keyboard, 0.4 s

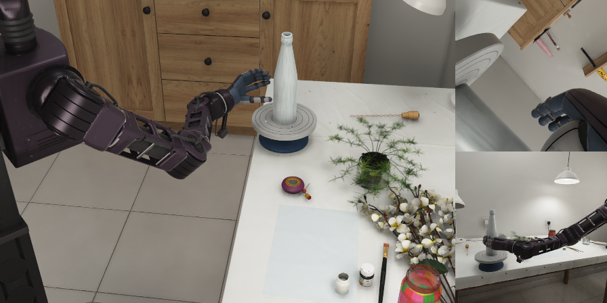R 85 897 1514, 99 -10 0, 0 1 100, 81, tips 13 -11 103, 18 90 104, 4 90 105, -10 90 102, -23 88 85. Camera 1809, -1 59 81, 100 2 0

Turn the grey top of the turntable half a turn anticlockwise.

> a51 f4 w3 i11 q4 j18
